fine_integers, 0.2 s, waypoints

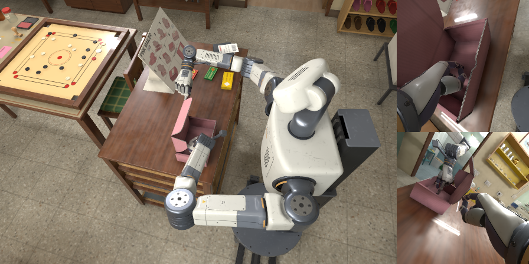R 472 -410 931, 7 45 -89, 16 88 46, 0, tips 32 78 94, 29 110 121, 5 40 64, -10 38 58, -22 37 54. L 383 -137 843, -11 13 -99, -56 81 17, 0, tips 33 -78 95, 29 -108 122, 5 -40 64, -10 -37 59, -22 -38 54. Base. Camera 292 452 1965, 9 -53 -84, -100 -6 -7
47176,-41029,93104,2660,30076,7273,0,3232,7808,9418,2920,11001,12118,526,4016,6427,-970,3771,5846,-2220,3736,5437,38266,-13655,84254,9094,-29288,-2421,0,3278,-7837,9483,2886,-10831,12238,531,-3996,6395,-951,-3728,5898,-2211,-3765,5446,0,0,0

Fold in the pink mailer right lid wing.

43912,-40880,93193,3144,30121,6708,0,3224,7803,9415,2923,10984,12124,531,4024,6448,-982,3777,5888,-2198,3730,5497,38114,-13373,83368,9087,-29163,-3122,0,3282,-7777,9559,2863,-10491,12329,529,-3997,6386,-950,-3731,5887,-2205,-3772,5449,0,12,-1
